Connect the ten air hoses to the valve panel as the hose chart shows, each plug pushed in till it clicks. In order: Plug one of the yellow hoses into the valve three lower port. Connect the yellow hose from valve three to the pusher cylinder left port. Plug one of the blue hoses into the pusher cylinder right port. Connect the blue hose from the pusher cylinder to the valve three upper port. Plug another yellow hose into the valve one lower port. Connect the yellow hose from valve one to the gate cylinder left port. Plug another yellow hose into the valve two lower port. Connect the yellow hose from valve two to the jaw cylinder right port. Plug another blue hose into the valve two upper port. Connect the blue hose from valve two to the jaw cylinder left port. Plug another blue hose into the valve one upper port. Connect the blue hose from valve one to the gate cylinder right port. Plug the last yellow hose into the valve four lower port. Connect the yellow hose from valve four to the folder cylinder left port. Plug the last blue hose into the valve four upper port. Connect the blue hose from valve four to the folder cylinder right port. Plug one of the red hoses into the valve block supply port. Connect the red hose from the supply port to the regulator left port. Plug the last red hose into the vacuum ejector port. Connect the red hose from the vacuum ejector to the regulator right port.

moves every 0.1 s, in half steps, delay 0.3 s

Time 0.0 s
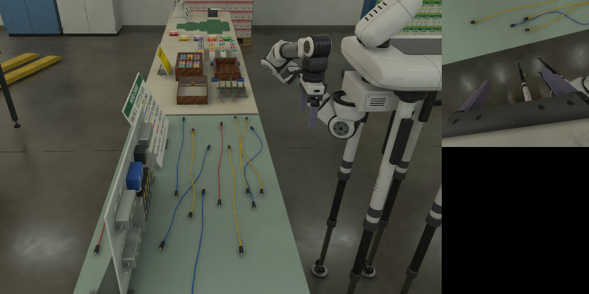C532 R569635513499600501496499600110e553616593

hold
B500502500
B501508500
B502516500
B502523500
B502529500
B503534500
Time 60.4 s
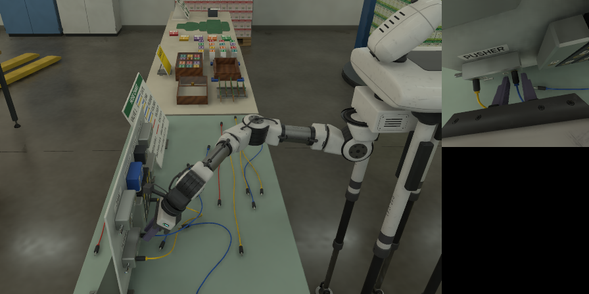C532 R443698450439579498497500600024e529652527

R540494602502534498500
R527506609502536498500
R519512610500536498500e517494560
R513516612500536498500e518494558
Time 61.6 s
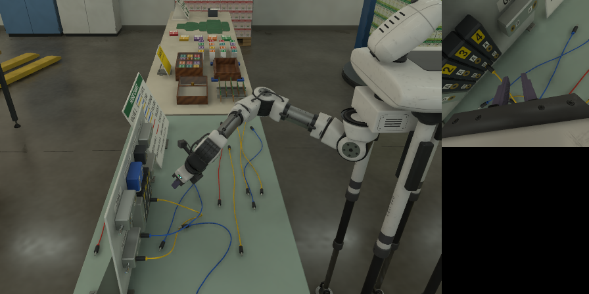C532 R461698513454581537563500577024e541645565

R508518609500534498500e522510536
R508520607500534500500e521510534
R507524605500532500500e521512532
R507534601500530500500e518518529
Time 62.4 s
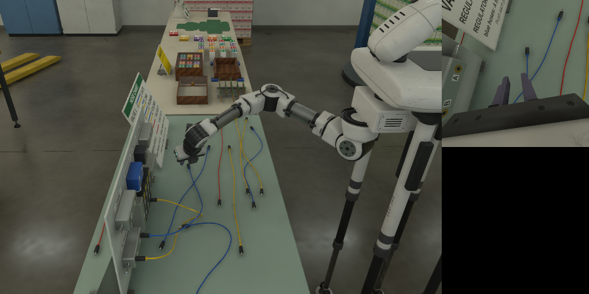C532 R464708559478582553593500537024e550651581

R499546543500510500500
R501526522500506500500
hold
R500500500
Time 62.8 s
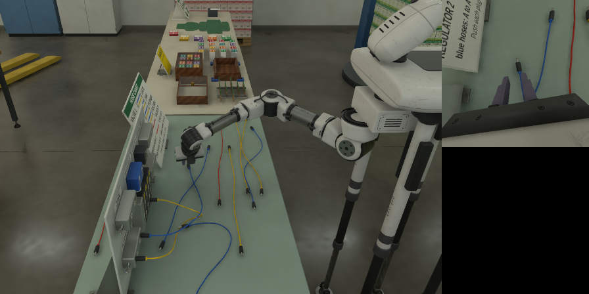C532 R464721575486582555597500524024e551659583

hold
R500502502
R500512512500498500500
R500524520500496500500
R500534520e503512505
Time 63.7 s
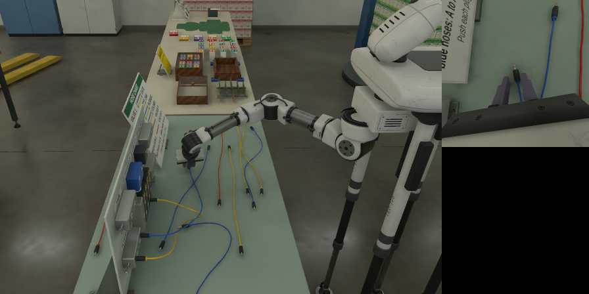C532 R464729581487582556597500523024e552662585

hold
hold
R500504500
R500506500
R500500500
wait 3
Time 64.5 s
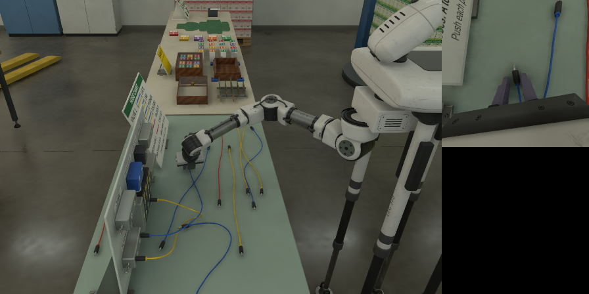C532 R464730581486582556597500524024e552663585

hold
hold
R498500502500500500475
R499500504
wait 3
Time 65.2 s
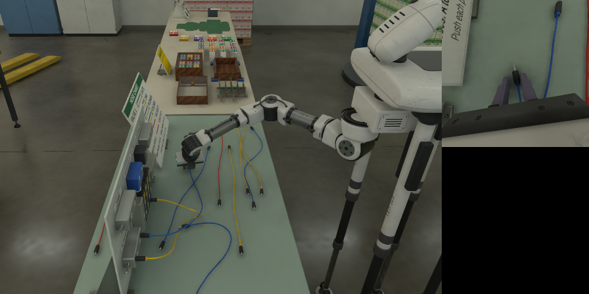C532 R464730582486582555597500524024e552663585

hold
hold
hold
hold
hold
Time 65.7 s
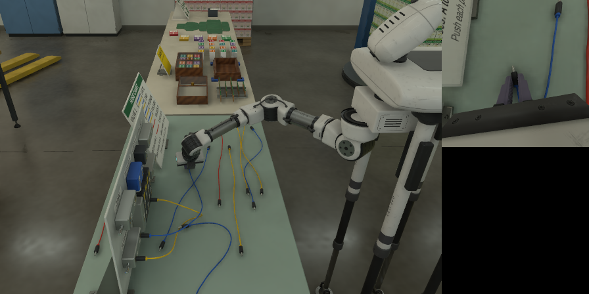C532 R464730582486582556597500524012e552663585

R500500502
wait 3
R500476492500492500500
R499448484500482500500
R499422478500474500500e519452514
R498406472500468500500e526440515
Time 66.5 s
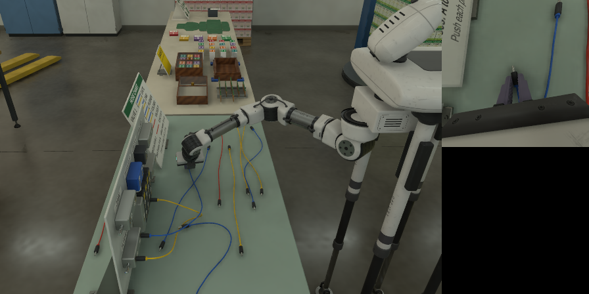C532 R464729581485582555597500526012e553662585

R497402466500466500500e527440513
R497408464500464500500e524448509
R495426454500464500500
R494446444498464500500
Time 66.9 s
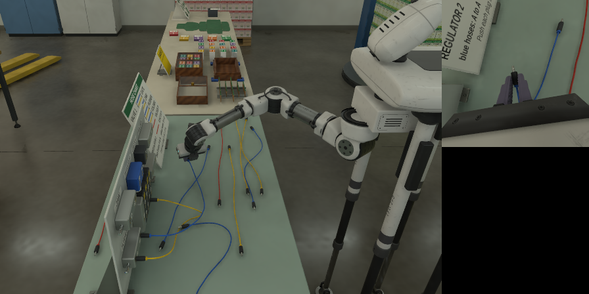C532 R464712576474582552590500545012e558650588

R492466432498464500500
R489480427500464500500e494488491
R488490423500464500500
R490494420500464500500
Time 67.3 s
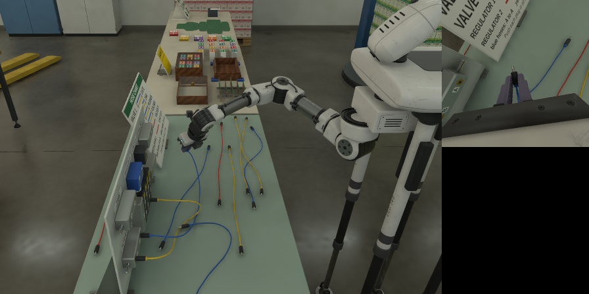C532 R463697565461582542574500567012e561644589

R489496418498464500500e487502488
R491496418498464500500e485498485
R491494418500464500500
R491494418500464500500
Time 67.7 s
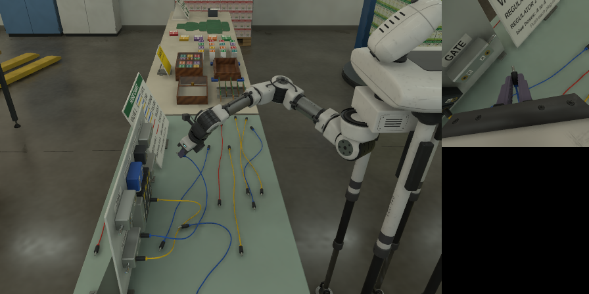C532 R461695547451582531553500585012e558644586

R491496416498464500500
R490498414498464500500e479506480
R491498410500462500500e476502474
R491500406500464500500e471508469
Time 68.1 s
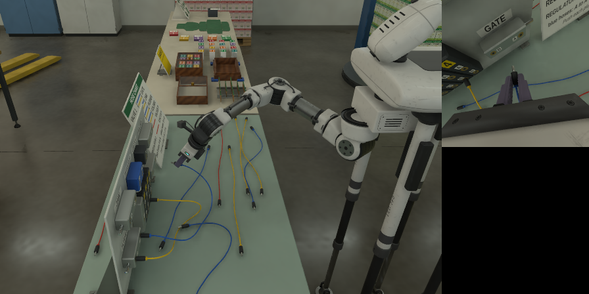C532 R458694529445582516528500596012e554645583

R485510407500474500500e463514459
R476520415500486500500e459516449
R462520445500494500500e463514450
R452514477
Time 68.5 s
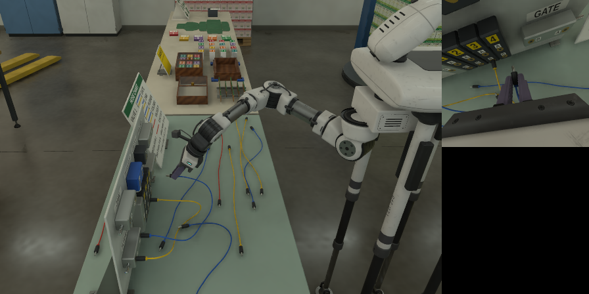C532 R455694507442582500500500600012e547647575

R469506496
R490502500
hold
hold
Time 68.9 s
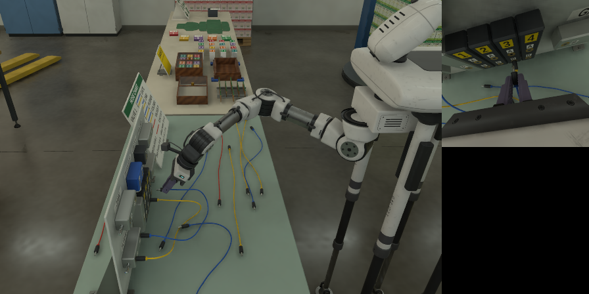C532 R448697499443582499497500600012e541650567

R490500502498500502500
R480500502
R474500501500498502500
R476500501
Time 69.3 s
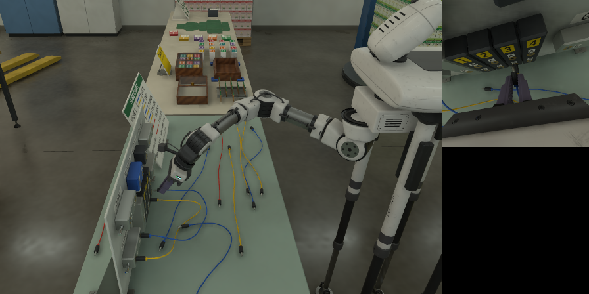C532 R446697499442581498497500600012e541650567

R485500499
hold
R496500499
hold
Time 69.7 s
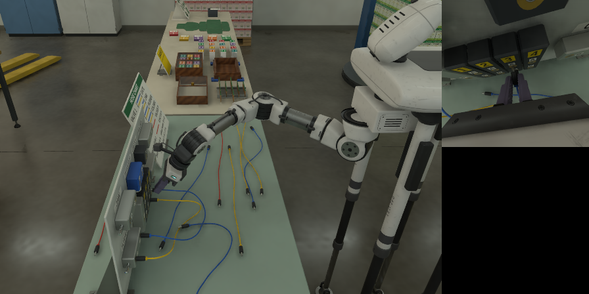C532 R442697500441581498496500600012e539652565

hold
R487500499498502502500
R479502498498504502500
R475502499
R475502499499500506500e494500489
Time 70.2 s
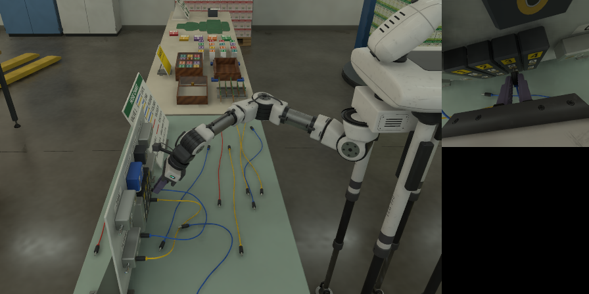C532 R442697500442581498497500600012e539652565

R473504499500500508500e496500493
R475504499500500508500e497502495
hold
hold
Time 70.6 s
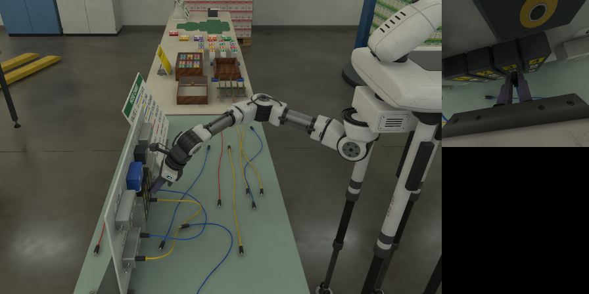C532 R440697500441581499498500600012e538652563

hold
R490502500499500504500
R502502500498500502500
R504502501
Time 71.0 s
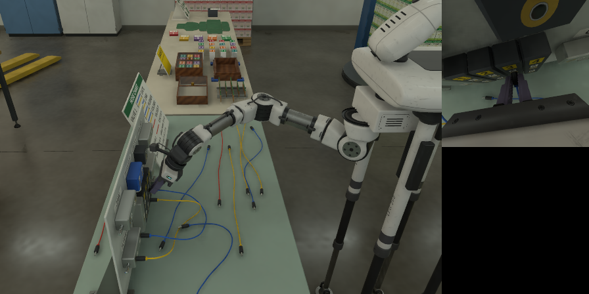C532 R440697500441581499499500600012e538651563

R504502499500500500500
hold
hold
R500500500500500500500
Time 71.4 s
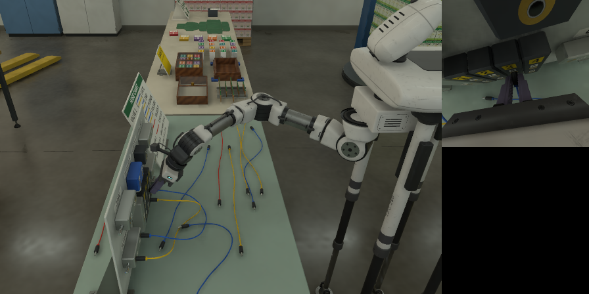C532 R440697500440580499498500600012e538652564

hold
hold
hold
R502500500500500500512
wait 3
R506492501
